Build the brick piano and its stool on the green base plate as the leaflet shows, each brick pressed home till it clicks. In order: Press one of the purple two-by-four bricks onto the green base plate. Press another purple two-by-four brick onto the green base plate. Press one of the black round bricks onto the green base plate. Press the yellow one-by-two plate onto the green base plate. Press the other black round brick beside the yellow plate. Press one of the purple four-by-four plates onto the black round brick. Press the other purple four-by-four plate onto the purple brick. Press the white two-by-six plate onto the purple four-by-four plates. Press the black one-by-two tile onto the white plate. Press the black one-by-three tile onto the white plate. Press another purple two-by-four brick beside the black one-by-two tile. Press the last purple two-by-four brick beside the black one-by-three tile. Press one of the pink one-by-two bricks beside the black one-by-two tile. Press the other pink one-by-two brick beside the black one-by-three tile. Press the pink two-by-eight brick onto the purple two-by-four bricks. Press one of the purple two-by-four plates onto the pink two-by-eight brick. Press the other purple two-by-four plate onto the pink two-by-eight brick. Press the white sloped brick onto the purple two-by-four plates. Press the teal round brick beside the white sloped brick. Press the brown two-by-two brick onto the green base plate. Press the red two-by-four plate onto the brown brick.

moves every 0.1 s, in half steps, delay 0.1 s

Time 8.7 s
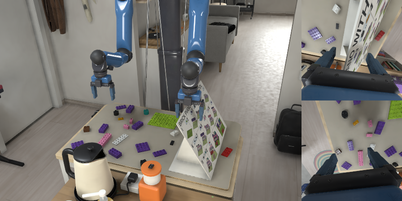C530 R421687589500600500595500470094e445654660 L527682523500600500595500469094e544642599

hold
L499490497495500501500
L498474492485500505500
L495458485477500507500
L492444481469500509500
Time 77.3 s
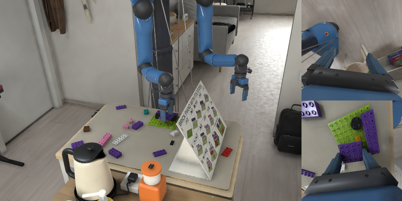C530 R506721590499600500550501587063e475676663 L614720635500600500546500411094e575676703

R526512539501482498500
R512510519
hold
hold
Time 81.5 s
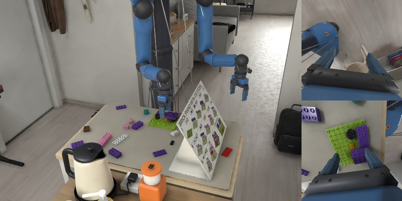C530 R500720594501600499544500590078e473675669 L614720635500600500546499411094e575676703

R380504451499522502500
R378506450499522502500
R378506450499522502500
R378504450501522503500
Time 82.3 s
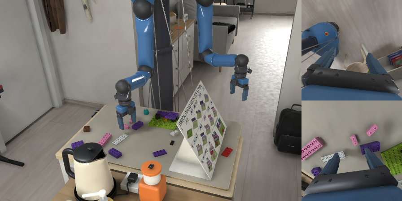C530 R447722573501600500570499571078e477676648 L614720635500600500546500411094e575676703

R378504450501522503500
R379504448501522503500
R379504448499522502500
R377502449499522502500
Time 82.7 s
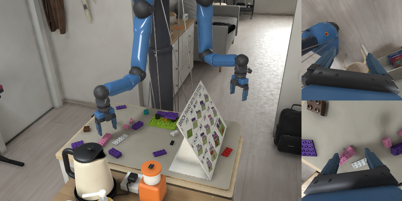C530 R421724562501600501581499558078e465673631 L614720635500600500546499411094e575676703

R378502450499522502500
R385504451499522502500
R394504455501520503500
R423502465501514503500
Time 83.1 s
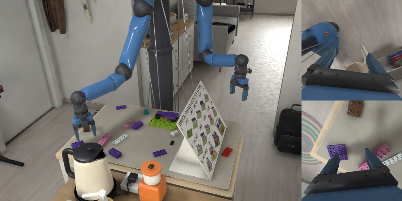C530 R395725552501600500590499544078e447662615 L614720635500600500546499411094e575676703

R452500476499510502500
R477500488
hold
hold
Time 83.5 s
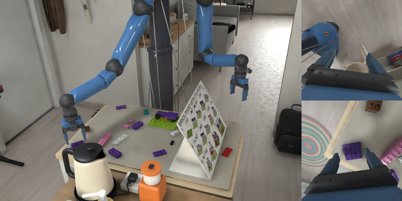C530 R385725548500600501592500539078e437651607 L614720635500600500546500411094e575676703

hold
L500500500
hold
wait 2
R503510499
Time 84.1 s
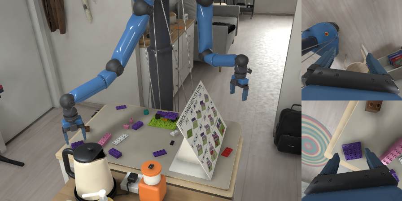C530 R385725548500600500592500539078e437651607 L614720635500600500546500411094e575676703

R504522500
R503528499
R500530500
R498522499
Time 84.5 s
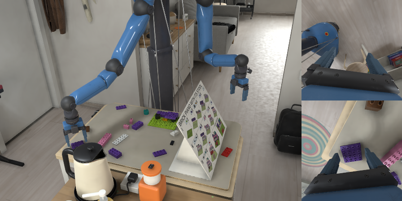C530 R386729548500600501592500539078e437650606 L614720635500600500546500411094e575676703

R500512500
hold
hold
R500498500500500500460
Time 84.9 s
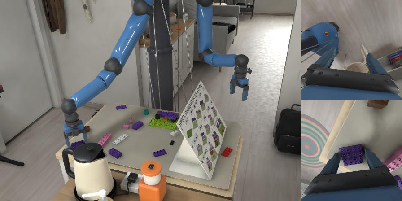C530 R386732548500600500592500539078e436649605 L614720635500600500546500411094e575676703

R499500502500500500460
R499500502500500500460
R500500500
hold
R500498500500500500460
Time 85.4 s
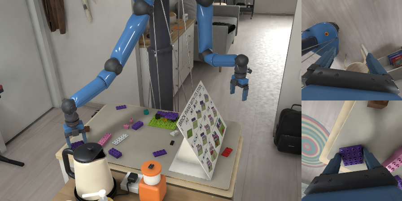C530 R386733548500600500592500539063e436649605 L614720635500600500546500411094e575676703

R500498500500500500490
R500500500500500500490
R500500500500500500490
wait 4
R505476503500498500500
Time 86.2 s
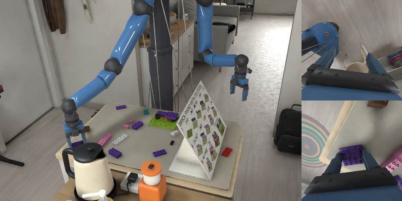C530 R386733548500600500592500539063e436649605 L614720635500600500546500411094e575676703

R516456508500496500500
R538460518500492500500
R562470528500488500500
R593480540500482500500
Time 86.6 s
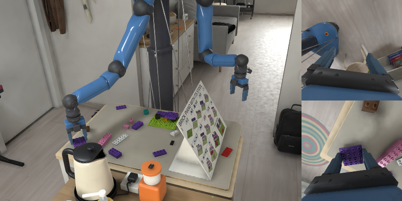C530 R390726549500600500591500542063e441656610 L614720635500600500546500411094e575676703

R613488545501478498500
R624494547501474498500
R626496546501474498500
R627498549501474498500
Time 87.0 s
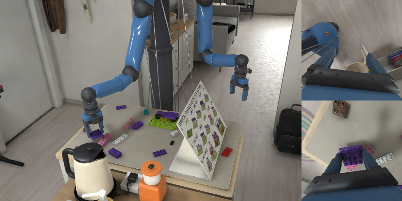C530 R412722558499600500583501555063e458669624 L614720635500600500546500411094e575676703

R627498549501476498500
R627496549501476498500
R625496552501474498500
R623496555501474498500
